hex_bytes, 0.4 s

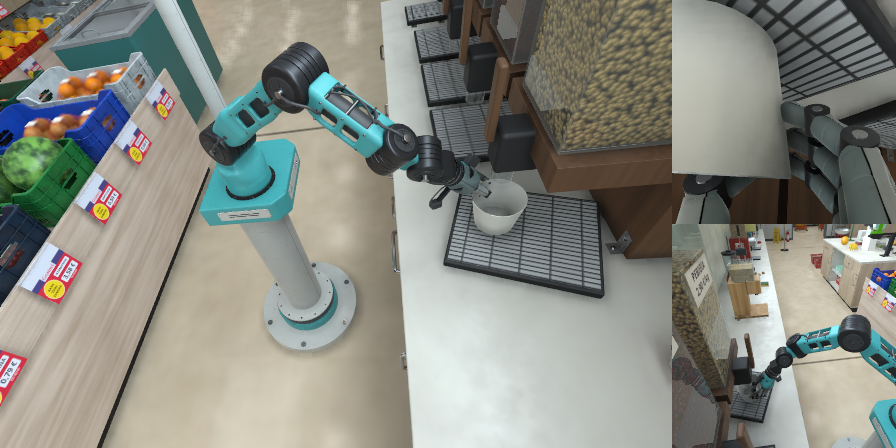R 237 657 592, 66 72 22, -41 10 90, 0, tips 0 -7 121, 19 4 123, 0 6 123, -19 4 122. Camera 1629, -14 77 63, 98 18 0

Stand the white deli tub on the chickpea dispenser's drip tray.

7FD806810800800800FFF800800800800800800800800800800800800
